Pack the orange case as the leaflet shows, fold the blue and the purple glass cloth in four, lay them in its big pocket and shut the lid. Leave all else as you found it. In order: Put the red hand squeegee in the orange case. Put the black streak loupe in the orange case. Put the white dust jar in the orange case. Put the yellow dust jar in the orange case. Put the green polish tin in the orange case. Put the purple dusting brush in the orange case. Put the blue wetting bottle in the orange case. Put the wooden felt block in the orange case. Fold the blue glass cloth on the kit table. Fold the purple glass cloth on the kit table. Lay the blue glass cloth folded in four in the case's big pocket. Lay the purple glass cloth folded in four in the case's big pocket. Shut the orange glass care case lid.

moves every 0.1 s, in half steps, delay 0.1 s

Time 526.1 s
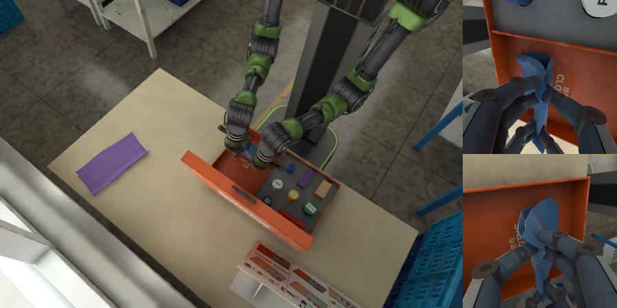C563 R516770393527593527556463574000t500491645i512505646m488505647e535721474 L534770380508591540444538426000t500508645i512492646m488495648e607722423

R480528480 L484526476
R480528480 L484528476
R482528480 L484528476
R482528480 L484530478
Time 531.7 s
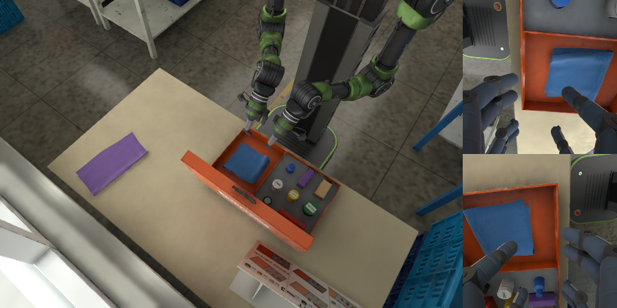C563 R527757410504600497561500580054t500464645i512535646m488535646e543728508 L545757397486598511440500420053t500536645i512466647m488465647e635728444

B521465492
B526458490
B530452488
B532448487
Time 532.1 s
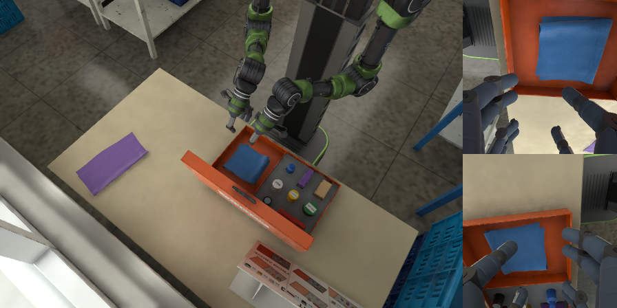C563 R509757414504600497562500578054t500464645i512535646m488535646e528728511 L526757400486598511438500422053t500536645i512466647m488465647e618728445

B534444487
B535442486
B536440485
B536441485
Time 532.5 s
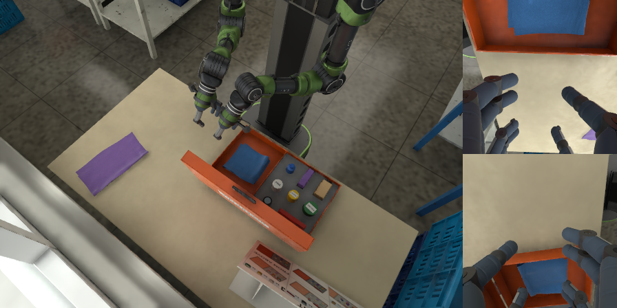C563 R478757420504600497565500576054t500464645i512535646m488535646e501728517 L495757406487598512435500424053t500536645i512466647m488465647e589728447

B535443486
B533446487
B530451488
B527457490
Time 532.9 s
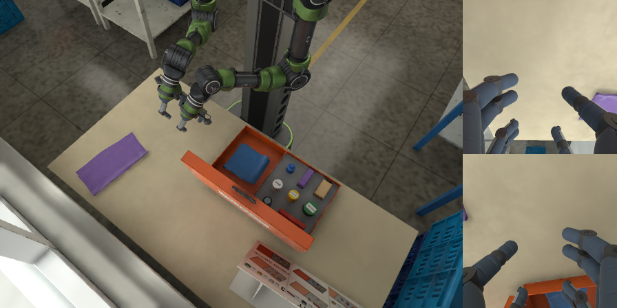C563 R446757429504600497568500573054t500464645i512535646m488535646e474728524 L463757414487598512432500427053t500536645i512466647m488465647e559728451

R506498500500500502500 B522464491
B517471493
B512480495
B507489498
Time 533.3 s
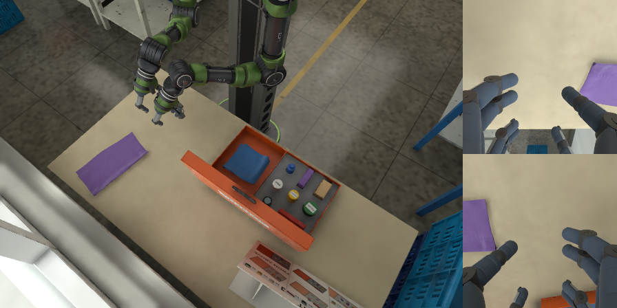C563 R426757435504600496570500571054t500464645i512535646m488535646e456728530 L442757420488598512430500429053t500536645i512466647m488465647e539728454

hold
hold
hold
hold
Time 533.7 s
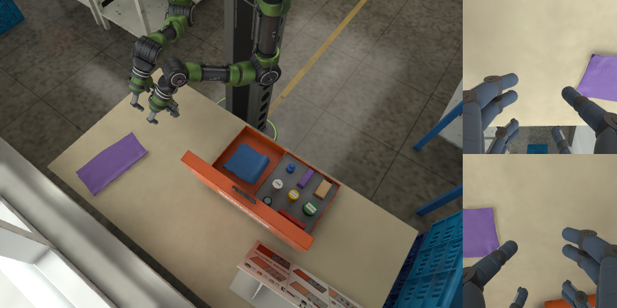C563 R423757436503600496571500571054t500464645i512535646m488535646e453728531 L439757421488598513429500429053t500536645i512466647m488465647e536728455

hold
hold
hold
hold
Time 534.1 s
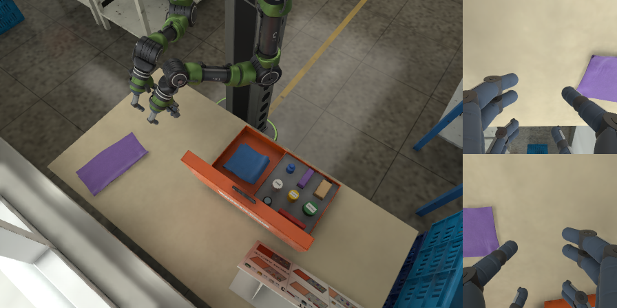C563 R423757436503600497571500571054t500464645i512535646m488535646e453728530 L439757420488598513429500429053t500536645i512466647m488465647e535728455

hold
R490502490 L490502488
R474506476 L474506476
R457512459 L457512459
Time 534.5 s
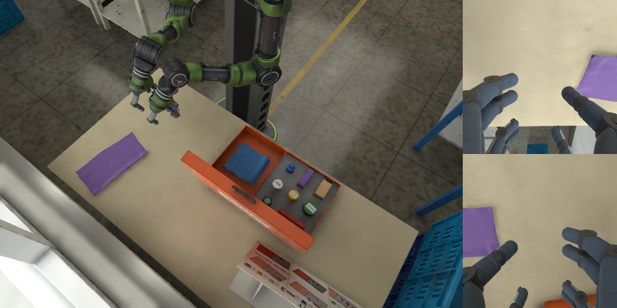C563 R423757436503600496571500571054t500464645i512535646m488535646e453728530 L439757420488598513429500429053t500536645i512466647m488465647e535728455

R445516447 L445514447502500498500
R435518437500502500500 L433518435502502498500
R427520429500502498500 L425520427
R421520423 L419522421
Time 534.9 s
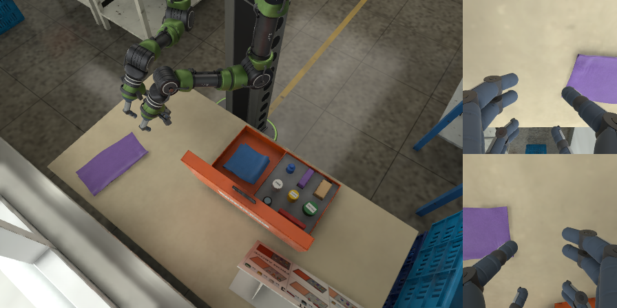C563 R415760428504600497571500571054t500464645i512535646m488535646e451727522 L431760413489598514429502429053t500536645i512466647m488465647e526727451

R417522419 L417522417500502498500
R417522419500502500500 L415522417
R417522419 L415522415
R419522421500502500500 L417522419502500500500
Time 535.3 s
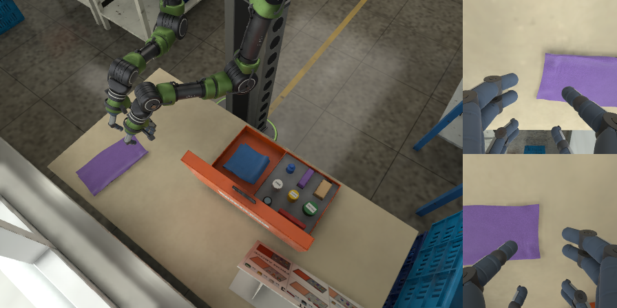C563 R402764415505600497571498570054t500464645i512535646m488535646e444724508 L417763399490598514428503430053t500536645i512466647m488465647e511725443

R421520425500502500500 L423520423
R431518433 L431518431502500500500
R439516441500502500500 L439516439500502500500
R451512453 L451512449
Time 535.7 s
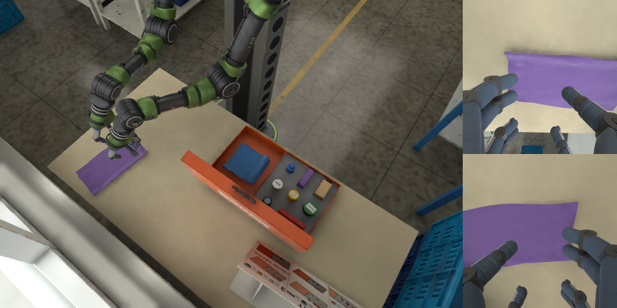C563 R389767403505600498572498569054t500464645i512535646m488535646e436718494 L404767387491598516428504431053t500536645i512466647m488465647e497719434

R463508463 L461508461
R476504478 L476504478
L488500490
L498500498500500500500
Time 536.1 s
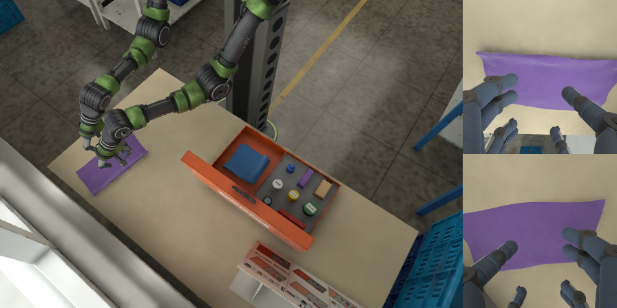C563 R382770396506600498572497569054t500464645i512535646m488535646e431713487 L397769379491598516428505431053t500536645i512466647m488465647e489714428

hold
hold
hold
R500514500 L498512500
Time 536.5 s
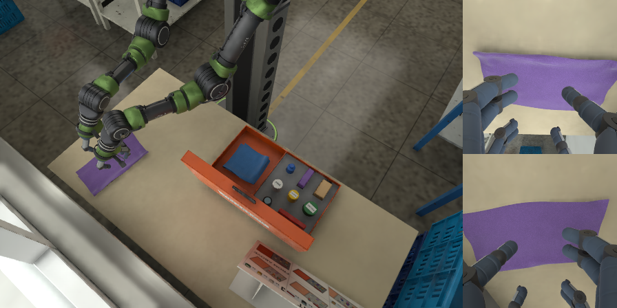C563 R382769395505600498573498569054t500464645i512535646m488535646e431713486 L397769379491598516428505431053t500536645i512466647m488465647e489713427

R498528500 L496528500
R494544498 L496544500
R494552498 L494552500
R494556498 L496556498
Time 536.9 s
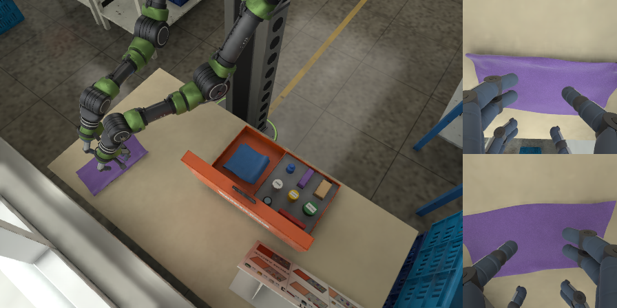C563 R381774395505600498572497569054t500464645i512535646m488535646e430712486 L396774379491598516428505431053t500536645i512466647m488465647e488712427

R496554500 L496554498
R498548500 L498548500
R500542502 L500542502
R502534502 L500534502
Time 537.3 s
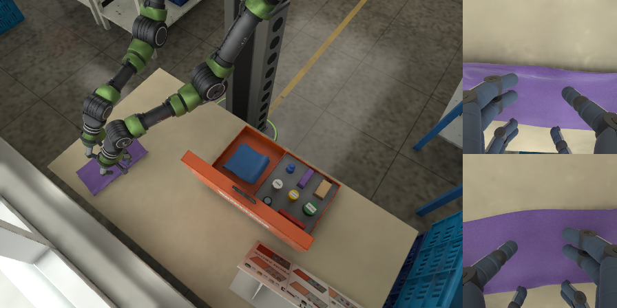C563 R380783395505600498573497569054t500464645i512535646m488535646e429711484 L395783378491598516428505431053t500536645i512466647m488465647e486711426

R502526502 L502526502
hold
L502506502
hold
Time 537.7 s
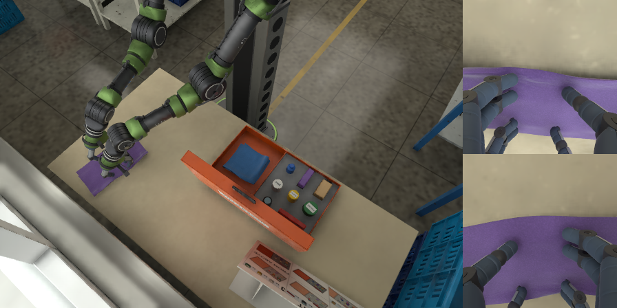C563 R380787395505600498573498569054t500464645i512535646m488535646e429710483 L395787378491598516428505431053t500536645i512466647m488465647e485710425

hold
hold
Rt500504500i500495500m500495500 Lt500495500i500505500m500505500
hold
Rt500504500 Lm500505500
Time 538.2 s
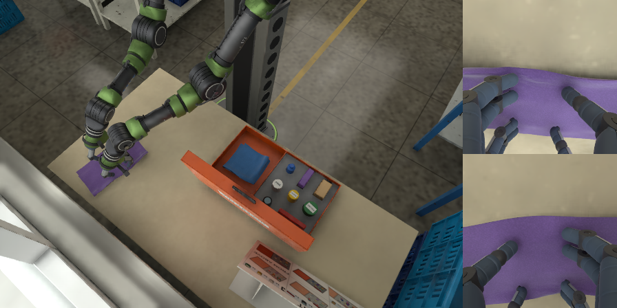C563 R380787395505600497573498569051t500465645i512533646m488533646e429710483 L395787378491598516428504431050t500534645i512467647m488467647e485710425

Rt500504500i500495500m500495500 Lt500495500i500506500m500505500
Rt500504500i500495500m500495500 Lt500495500m500505500
Rt500504500m500495500 Lt500495500i500506500m500505500
Rt500504500i500495500m500495500 Lt500495500i500506500m500505500
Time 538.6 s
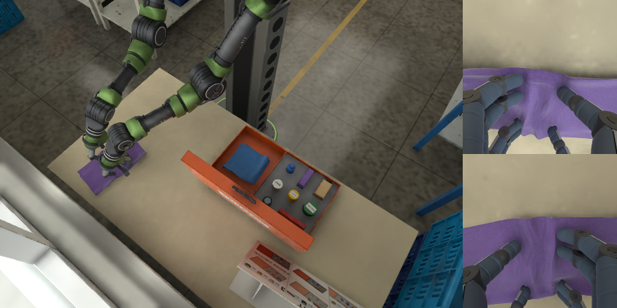C563 R380787395505600497573498569042t500469645i512528646m488527646e429710483 L395787378491598516428505431039t500529645i512472647m488473647e485710425

Rt500504500i500496500m500495500 Lt500495500m500505500
Ri500496500m500495500 Lt500495500i500505500m500505500
Rt500504500i500496500m500495500 Lt500495500i500505500m500505500
Ri500496500m500495500 Lt500495500i500505500m500505500
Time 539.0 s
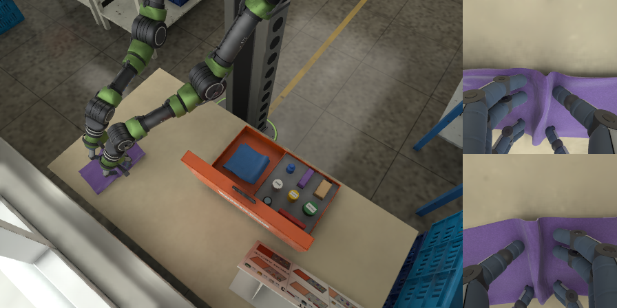C563 R380787395505600498573498569033t500473645i512524646m488522646e429710483 L395787378491598516428505431029t500523645i512476647m488478647e485710425

Rt500504500i500496500m500495500 Lt500496500i500505500m500505500
Ri500496500m500495500 Lt500496500i500505500m500505500
Rt500503500i500496500m500495500 Lt500496500i500505500m500505500
Rt500503501i500496500m500495500 Lt500496500i500504500m500505500
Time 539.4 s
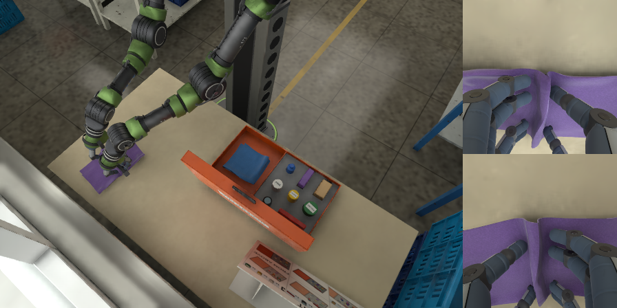C563 R380787395505600498573498569024t500477645i512519646m488516646e429710483 L395787378491598516428505431019t500518645i512481646m488484647e485710425

Rt500503501i500496500m500495500 Lt500496500i500504500m500505500
Rt500503500i500496500m500495500 Lt500496501i500504501m500505500
Rt500504500i500496500m500495500 Lt500496500m500506500
Rt500505500i500496500m500495500 Lt500495500i500504501m500506500
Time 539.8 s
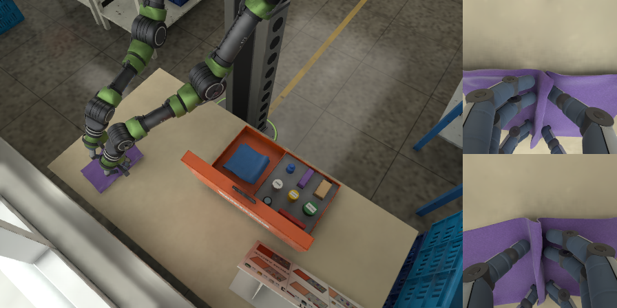C563 R380787394505600498573498569016t500480645i512515646m488511647e429710483 L395787378491598516428505431009t500514646i512486646m488489647e485710425

Ri500496500m500495500 Lt500494500i500505500m500506500
Rt500504500i500496500m500495500 Lt500495500i500505500m500506500
R500502502t500504500i500496500m500495500 Lt500494500i500505500m500506499
Rt500504500i500496500m500495500 Lt500495499i500505500m500507499
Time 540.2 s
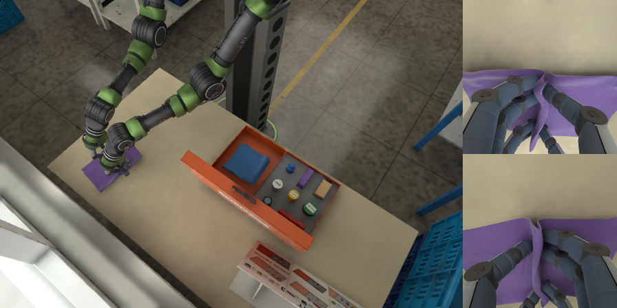C563 R380787395505600498573498569007t500485645i512511646m488506647e429710483 L395787378491598516428505431001t500510646i512490647m488494648e485710425

Rt500504501i500496501m500495500 Lt500498499i500505500
Rt500504500i500496500 Lt500489495i500507497m500510495
Rt500505500i500495500 Lt500481490i500513494m500516492
Rt500500499i500494500 Lt500474486i500517492m500520489
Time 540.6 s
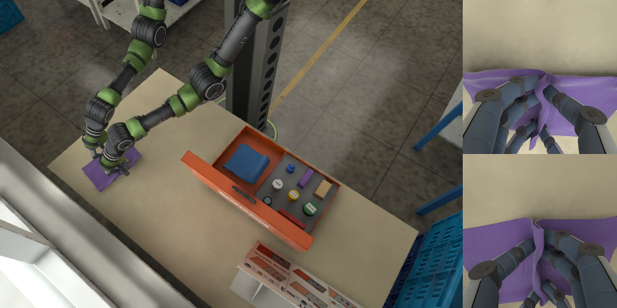C563 R380787394505600497573498569002t500487646i512508647m488504648e428710483 L395787378491598516428505431000t500511647i512491647m488495648e485710425

Ri500494499
Ri500493499
Rt500511497i500494497m500491496
Rt500519493i500489494m500486493
Rt500525489i500485491m500482490
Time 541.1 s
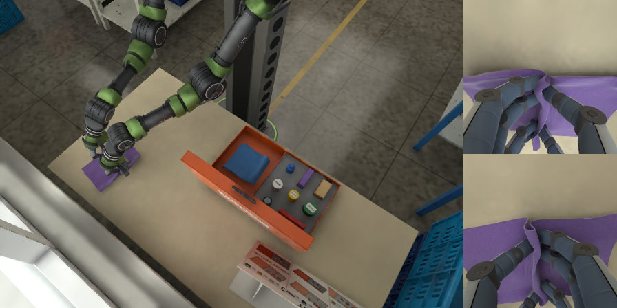C563 R380787394505600498573498569000t500486646i512504647m488502648e429710483 L395787378491598516428505431000t500510646i512492646m488495648e484710425

Rt500523488
hold
hold
hold
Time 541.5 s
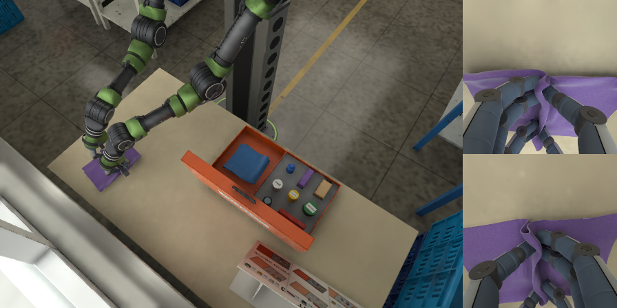C563 R380787394505600497572498569000t500488645i512504646m488502648e428710483 L395787378491598516428505431000t500510646i512492646m488495648e485710425

hold
R502488504 L504488502
R502472506 L504472502498500502500
R504454506t500521489 L504452502
R504440506498502502500 L506438504496502502500
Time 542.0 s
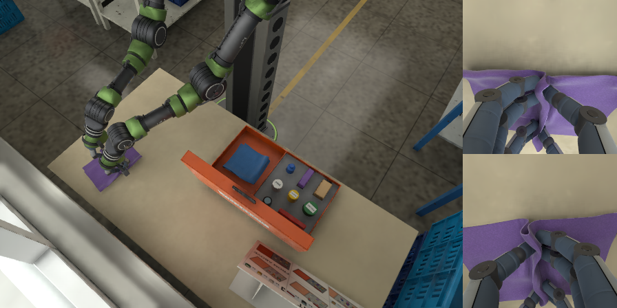C563 R380786394505600498572498569000t500489645i512503646m488502648e429710483 L395786378491598516428505431000t500510646i512492646m488495648e485711426

R506430506 L508430506496502502500
R506428508498502502500 L508426506
R508426510 L510426508498502502500
R510428512 L512428510498502502500
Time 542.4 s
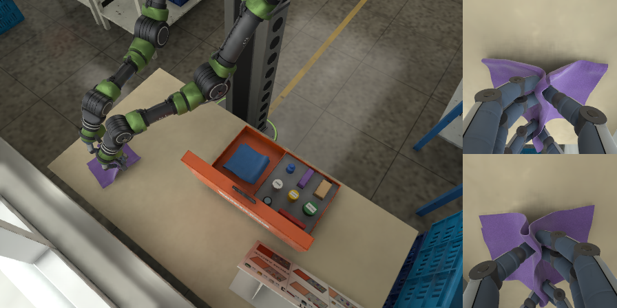C563 R381776395504600496573499568000t500489645i512503646m488502647e431713486 L395775379490598514427502432000t500510646i512492646m488495648e488713428

R514428516500500502500 L518430516498500502500
R518430518 L522430520
R524432524 L526432524
R528434528 L530432526
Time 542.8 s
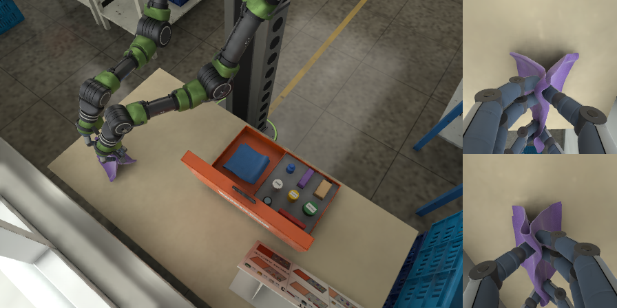C563 R383765397504600496573500568000t500489645i512503646m488502647e432714489 L397764381489598513427500432000t500510646i512492646m488495648e491715430

R530436530 L534438531
R533442535 L535442533500498500500
R535448537500498500500 L539450537
R539454541 L541454539
